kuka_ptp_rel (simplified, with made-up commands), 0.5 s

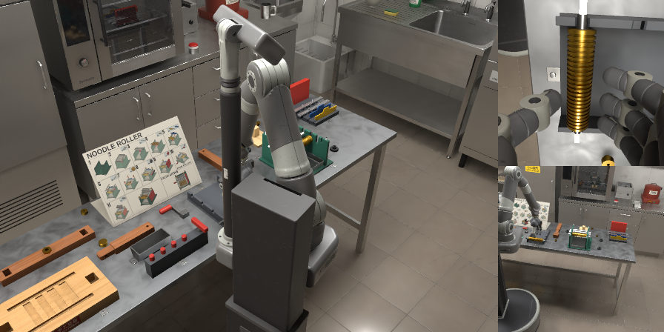R joints -71 22 -9 131 -2 33 -31, 243 353 940, 0 0 -100, 19 98 0, 41, tips 0 -33 175, 30 31 178, 0 31 178, -30 31 178. Torso joints 815. Base. Camera -876 -477 2115, 66 47 -59, 58 -81 1

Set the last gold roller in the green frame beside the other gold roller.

PTP_REL {A1 2.80, A2 5.76, A3 2.70, A4 0.28, A5 3.63, A6 -7.18, A7 -0.54}
GRIP(40.7)
